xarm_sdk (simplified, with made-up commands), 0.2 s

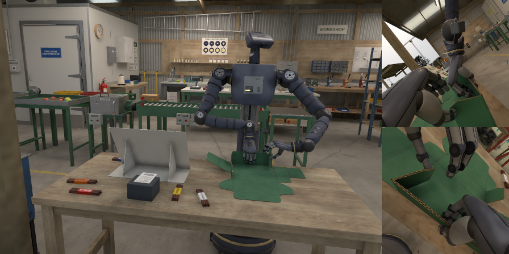R 352 5 22, -17 0 -98, 98 8 -17, 0, tips 17 41 122, 22 55 124, 5 55 123, -12 52 120, -28 56 109. L 406 93 94, -6 -66 -75, 7 75 -66, 38, tips 15 -17 125, 21 -70 125, 4 -70 125, -12 -71 122, -27 -73 109. Base. Camera 2011 -123 611, -96 -15 -23, -16 99 2
right.set_servo_cartesian([352.5, 4.6, 21.6, -170.0, -0.6, 94.7])
right.set_gripper_position(0)
right.move_thumb(17.0, 40.6, 122.2)
right.move_index(21.8, 54.8, 124.4)
right.move_middle(4.6, 55.0, 122.8)
right.move_ring(-11.8, 52.1, 120.3)
right.move_little(-27.6, 55.8, 109.4)
left.set_servo_cartesian([405.7, 93.3, 93.8, -138.5, -0.1, 174.8])
left.set_gripper_position(340)
left.move_thumb(14.8, -16.6, 124.9)
left.move_index(20.9, -70.1, 125.1)
left.move_middle(4.1, -70.0, 125.5)
left.move_ring(-12.4, -70.9, 121.7)
left.move_little(-27.5, -72.7, 109.5)
base.move(0.0, 0.0, 0.0)

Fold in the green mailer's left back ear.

right.set_servo_cartesian([347.1, 2.9, 30.5, -169.7, -0.7, 95.2])
right.move_thumb(17.8, 60.5, 113.2)
right.move_index(20.4, 42.6, 120.0)
right.move_middle(4.3, 53.2, 122.3)
right.move_ring(-11.6, 50.9, 119.9)
right.move_little(-27.5, 55.8, 109.4)
left.set_servo_cartesian([427.1, 120.8, 114.0, -137.5, 0.1, 180.1])
left.set_gripper_position(337)
left.move_thumb(14.8, -19.4, 125.0)
left.move_index(20.9, -73.5, 125.7)
left.move_middle(4.1, -72.8, 125.5)
left.move_ring(-12.4, -74.3, 121.7)
left.move_little(-27.5, -76.2, 109.5)
